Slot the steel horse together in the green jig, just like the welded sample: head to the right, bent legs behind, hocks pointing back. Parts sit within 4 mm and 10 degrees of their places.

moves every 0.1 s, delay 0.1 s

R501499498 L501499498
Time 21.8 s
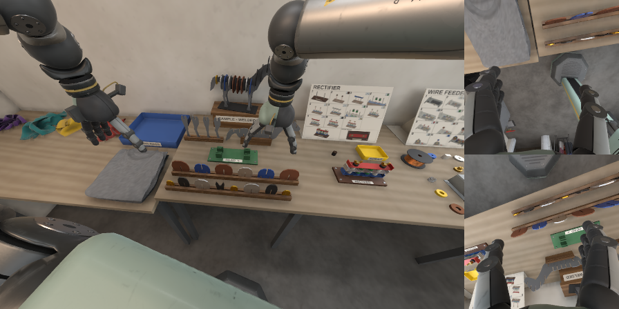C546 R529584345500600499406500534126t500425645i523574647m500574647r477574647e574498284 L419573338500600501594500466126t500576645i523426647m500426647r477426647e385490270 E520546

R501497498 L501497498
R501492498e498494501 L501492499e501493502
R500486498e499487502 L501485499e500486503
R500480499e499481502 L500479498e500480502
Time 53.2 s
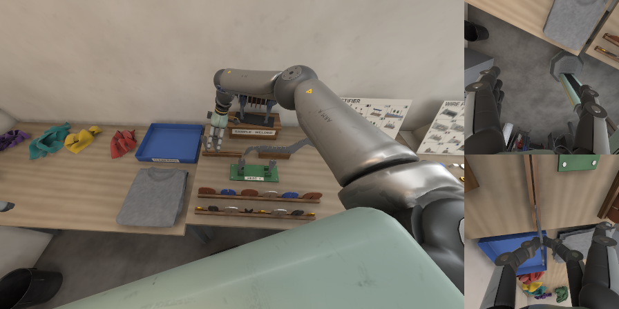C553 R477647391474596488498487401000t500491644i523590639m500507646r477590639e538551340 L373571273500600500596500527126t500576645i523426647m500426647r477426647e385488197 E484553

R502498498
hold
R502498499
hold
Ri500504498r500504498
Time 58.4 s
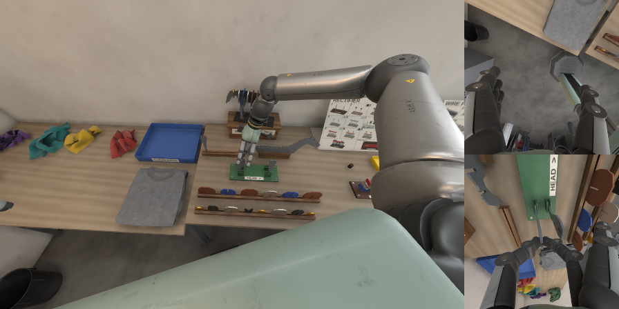C553 R511644366473595488498487401000t500491644i523589640m500507646r477589640e588544336 L373571273500600500596500527126t500576645i523426647m500426647r477426647e385488198 E484553

R501505499
R501504499
hold
hold
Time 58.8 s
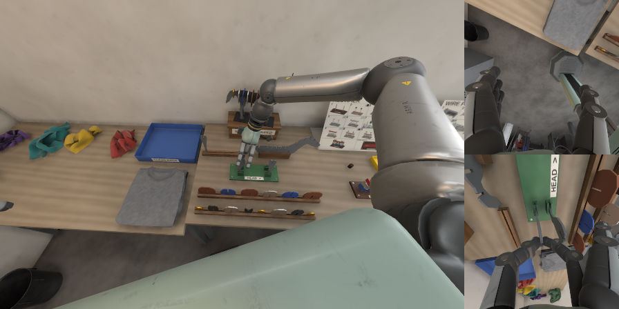C553 R511646366473595488498487401000t500491644i523589640m500507646r477589640e588545336 L373571273500600500596500527126t500576645i523426647m500426647r477426647e385488198 E484553

hold
R501500499t500508497m500488495
R501502499t500501500m500499500
Rt500499500m500501500
hold
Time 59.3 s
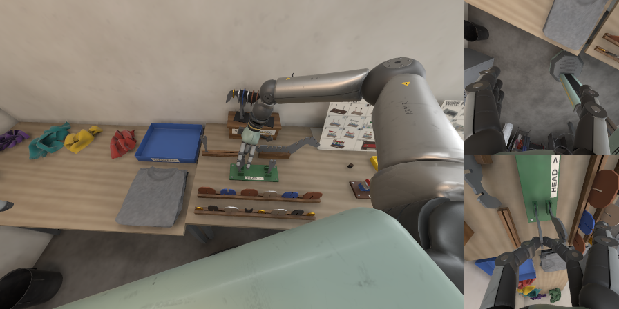C553 R511647366473595488498487401000t500490645i523589640m500507647r477589640e588545336 L373571273500600500596500527126t500576645i523426647m500426647r477426647e385488198 E484553

Rt500499499m500500499
Rt500499499m500500499
R501498499t500495500m500504500
R501497499t500491500i500507495m500509500r500507495
R501495499t500493501i500510492m500508500r500510492
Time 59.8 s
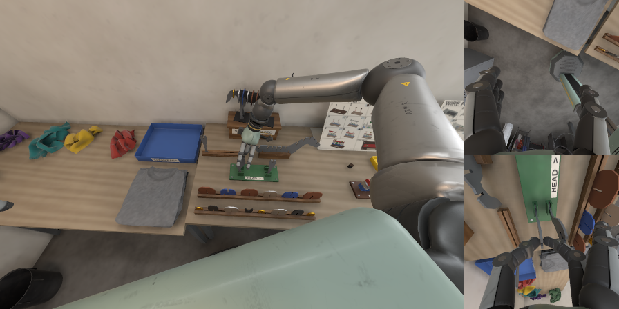C553 R512646366473595488498487401009t500486644i523590639m500512646r477590639e588545336 L373571273500600500596500527126t500576645i523426647m500426647r477426647e385488198 E484553

R499492499i500510492m500505500r500510492
R494486502i500507494r500507494
R487481506i500505495r500505495e486489505
R472484515i500504497r500504497e468490510
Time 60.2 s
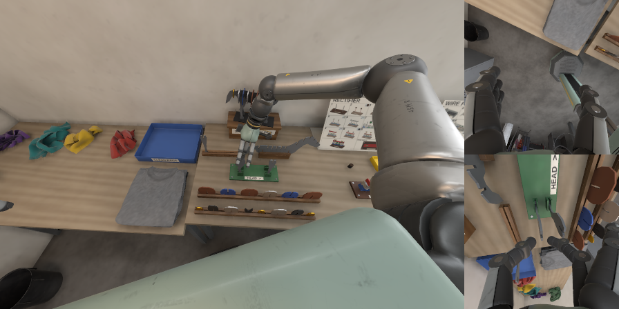C553 R509642367472595488498487401018t500482645i523599632m500517646r477599632e587544336 L373571273500600500596500527126t500576645i523426647m500426647r477426647e385488198 E484553

R457489523500499499500
R449494526
R447495527
R449498526
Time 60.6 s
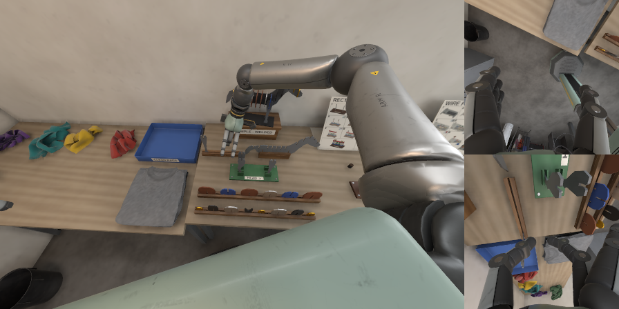C553 R491638377474596487499486401018t500482645i523603629m500517646r477603629e569541341 L373571273499600500596500527126t500576645i523426647m500426647r477426647e385488198 E484553

R450498526501500500500
R455502524501500499500
R459505522e422517484
R470507516e438519482
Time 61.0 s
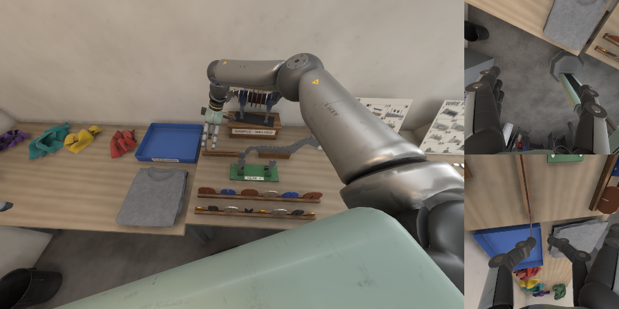C553 R468640389475596487499486401018t500481645i523603629m500517646r477603629e530547338 L373571273499600500596500527126t500576645i523426647m500426647r477426647e385488197 E484553

R483508509e460520485
R495506504e480514492
R501501501
hold
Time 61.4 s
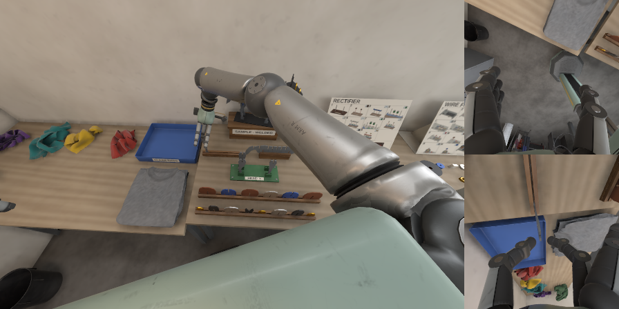C553 R463642392475596487499487401018t500481645i523603629m500517646r477603629e520552335 L373572273500600500596500527126t500576645i523426647m500426647r477426647e385488198 E484553

hold
hold
hold
hold
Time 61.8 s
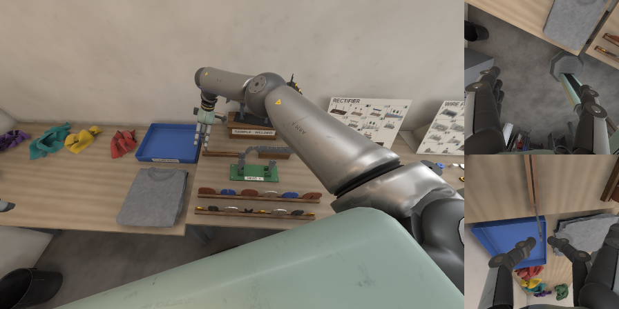C553 R463642392475596488499487401018t500481645i523603629m500517646r477603629e520552335 L373572273500600500596500527126t500576645i523426647m500426647r477426647e385488198 E484553

hold
R503499497
hold
R502499498
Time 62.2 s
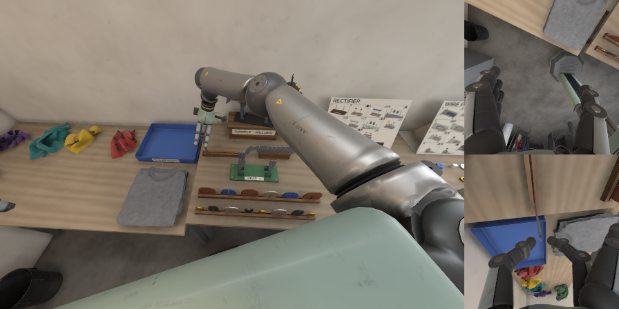C553 R463642392475596488499487401018t500481645i523603629m500517646r477603629e521552335 L373572273500600500596500527126t500576645i523426647m500426647r477426647e385488198 E484553

hold
R501502498t500504500m500497500
R502507498t500505500m500496500
R502509498t500505500m500496500
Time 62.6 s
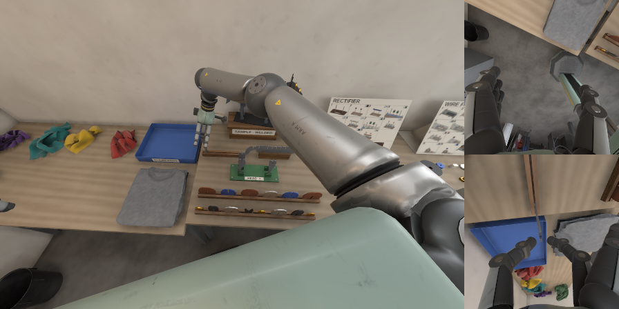C553 R463643392475596488498487401015t500483645i523603629m500516646r477603629e520552335 L373572273500600500596500527126t500576645i523426647m500426647r477426647e385488198 E484553

R502509498t500505500m500496500
R502506498t500505500m500496500
R503502498t500505500m500496500
Rt500505500m500495500
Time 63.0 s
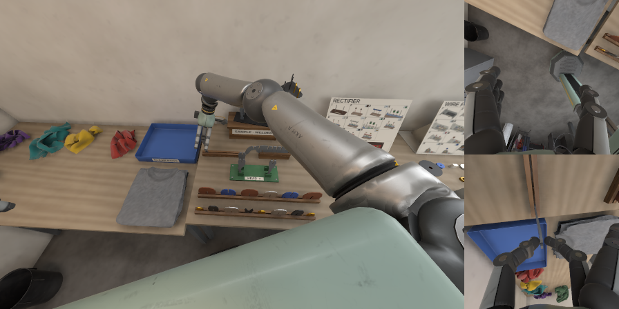C553 R463647392475596488499487401005t500489645i523603629m500511646r477603629e519555334 L373572273500600500596500527126t500576645i523426647m500426647r477426647e385488198 E484553

Rt500505500m500495500
Rt500501499m500499499
Rt500506497i500498501m500491495r500498501
Rt500511494i500495504m500483491r500495504
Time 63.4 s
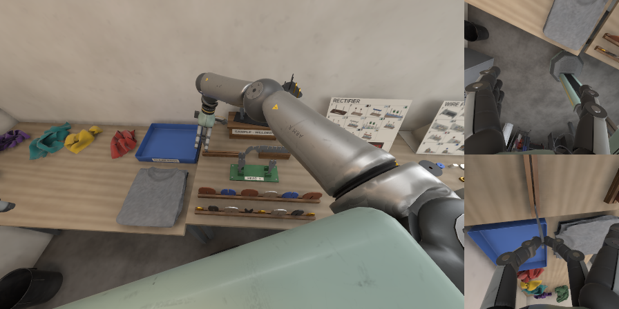C553 R463647392475596488498487401000t500491645i523602630m500509646r477602630e519555334 L373572273500600500596500527126t500576645i523426647m500426647r477426647e385488198 E484553

Rt500514493i500494505m500478489r500494505
Ri500494505m500480489r500494505
Ri500494505m500480490r500494505
Ri500493505r500493505
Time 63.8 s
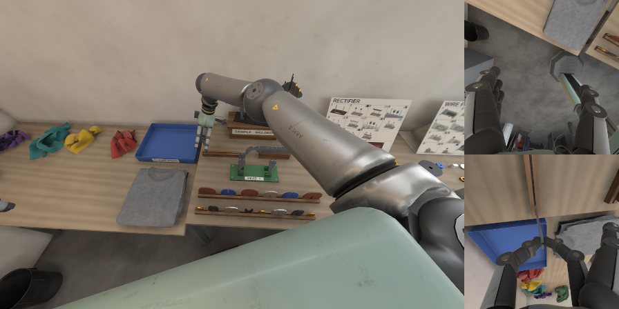C553 R463647392475596488499487401000t500492644i523595635m500508646r477595635e520555334 L373572273500600500596500527126t500576645i523426647m500426647r477426647e385488198 E484553

R503498498i500493504r500493504
Ri500493504r500493504
Ri500493504r500493504
Ri500493504r500493504
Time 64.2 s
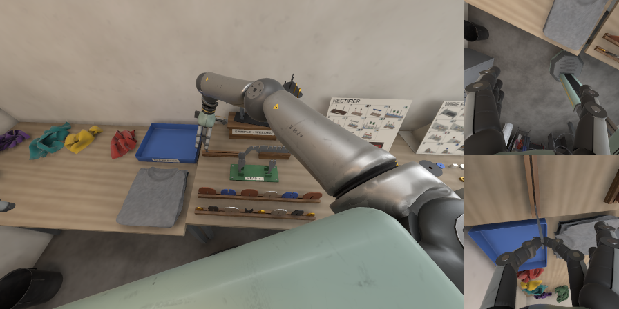C553 R463647392475596488498487401000t500492644i523587640m500508646r477587640e520555334 L373572273500600500596500527126t500576645i523426647m500426647r477426647e385488198 E484553

Ri500493504r500493504
hold
R502496498i500496502r500496502
R502493498
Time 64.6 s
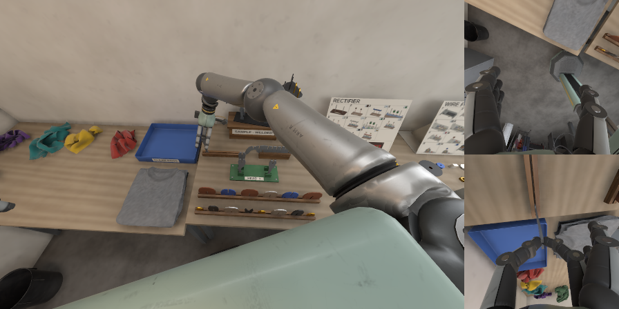C553 R463647392475596488499487401000t500492644i523580644m500508646r477580644e520555334 L373572273500600500596500527126t500576645i523426647m500426647r477426647e385488198 E484553

R503489498
R505487497
R518485493
R533483488
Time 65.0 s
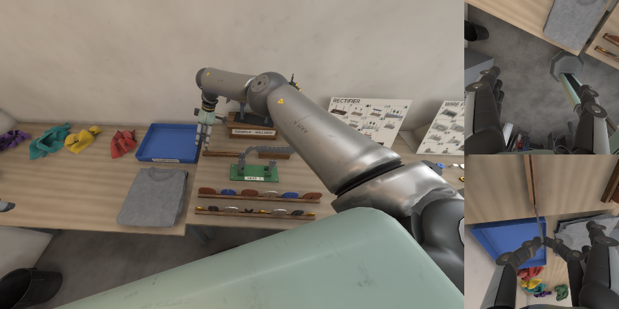C553 R466642391475596488498487401000t500492644i523579645m500508646r477579645e526550337 L373572273500600500596500527126t500576645i523426647m500426647r477426647e386488198 E484553

R549485484
R557489480
R561491479
R561493478
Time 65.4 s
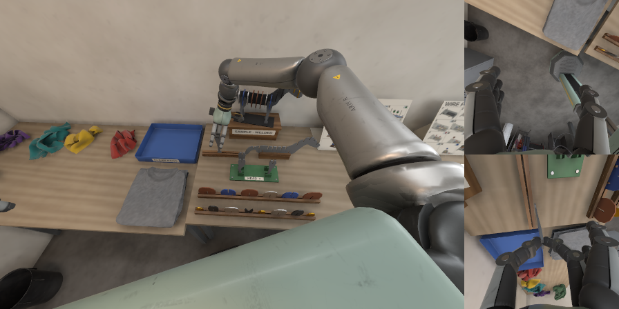C553 R488637384474596489498488401000t500492644i523579645m500508646r477579645e558542342 L373571273500600500596500527126t500576645i523426647m500426647r477426647e385488197 E484553

R559495478e559492492
R560495478e558490487
R559495479
R561497480
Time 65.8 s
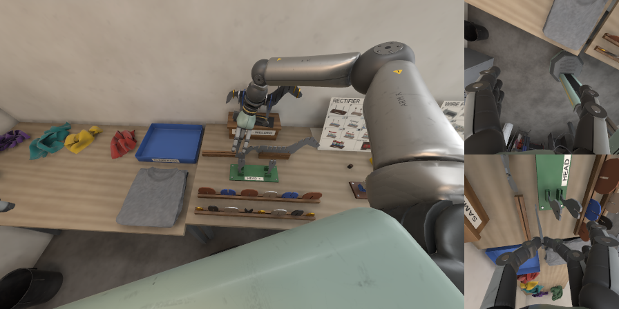C553 R514635375474596489498488401000t500492644i523579645m500508646r477579645e585538336 L373572273500600500596500527126t500576645i523426647m500426647r477426647e385488198 E484553

R560497480
R560499479
R555501481
R548503483
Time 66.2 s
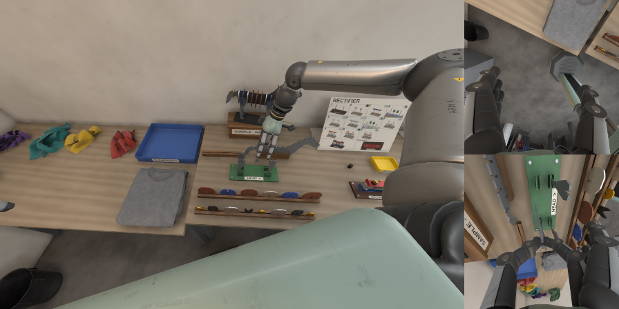C553 R538634367474596489498488401000t500492644i523579645m500508646r477579645e606539325 L373571273500600500596500527126t500576645i523426647m500426647r477426647e384488198 E484553

R531506489
R516507494
R506505497
R503503498
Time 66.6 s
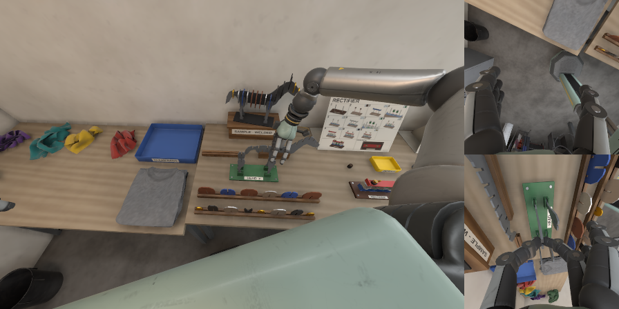C553 R547637365474596488499487401000t500492644i523579645m500508646r477579645e611540321 L372571274500600500596500527126t500576645i523426647m500426647r477426647e384488198 E484553

hold
hold
hold
R501499499
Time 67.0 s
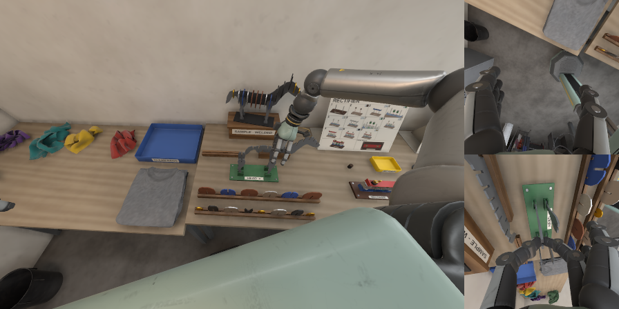C553 R548638364474596488499487401000t500492644i523579645m500508646r477579645e612541320 L373571273500600500596500527126t500576645i523426647m500426647r477426647e384488198 E484553

hold
hold
R499500499
R499501500501501500500
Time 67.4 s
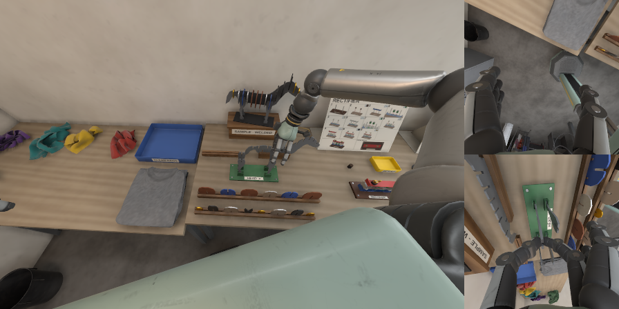C553 R548638364474596488499487401000t500492644i523579645m500508646r477579645e612541320 L373571273500600500596500527126t500576645i523426647m500426647r477426647e384488198 E484553

R499501500
R499501500
hold
R500502499
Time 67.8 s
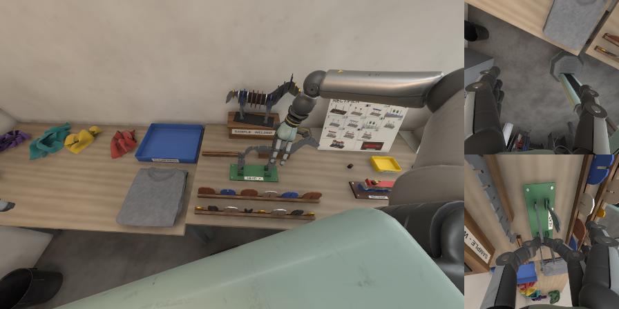C553 R547639365474596489498488401000t500492644i523579645m500508646r477579645e612541320 L373571273500600500596500527126t500576645i523426647m500426647r477426647e384488198 E484553

R500504499
R500505499
R500505499
R500505499e496499503
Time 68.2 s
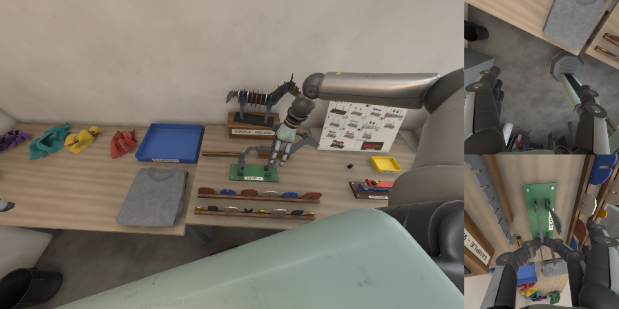C553 R547641365474596489498488401000t500492644i523579645m500508646r477579645e612542321 L373571273500600500596500527126t500576645i523426647m500426647r477426647e384488198 E484553

R500504499
R500504499
R501505498
R501505499
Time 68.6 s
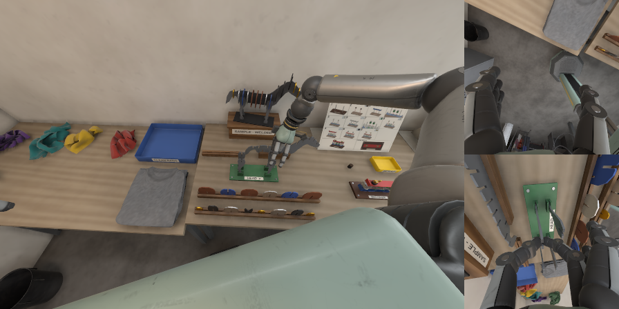C553 R547643365474596489498488401000t500492644i523579645m500508646r477579645e611542321 L373571273500600500596500527126t500576645i523426647m500426647r477426647e385488198 E484553

R501505499
R500505499
R500504499
R500502499
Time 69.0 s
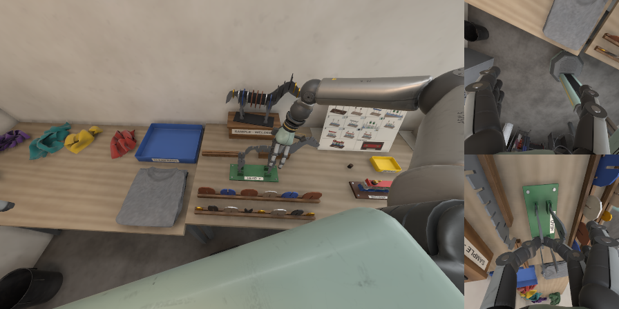C553 R547646365474596489498488401000t500492644i523579645m500508646r477579645e610543322 L373571273500600500596500527126t500576645i523426647m500426647r477426647e384488198 E484553

hold
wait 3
R500499499
R499499500
hold
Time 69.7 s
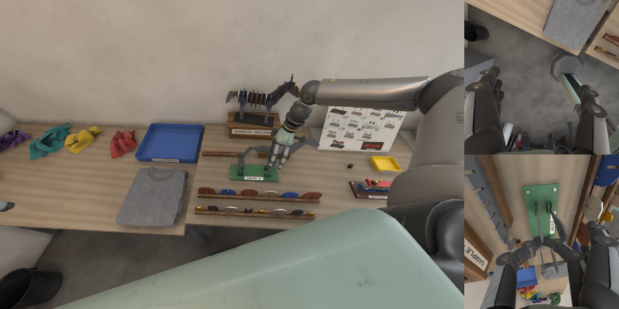C553 R547646365474596489498488401000t500492644i523579645m500508646r477579645e610543322 L373571273500600500596500527126t500576645i523426647m500426647r477426647e384488198 E484553

hold
hold
R500501499t500508496m500488495
R500502499t500501499m500498499
Rt500499500m500501500
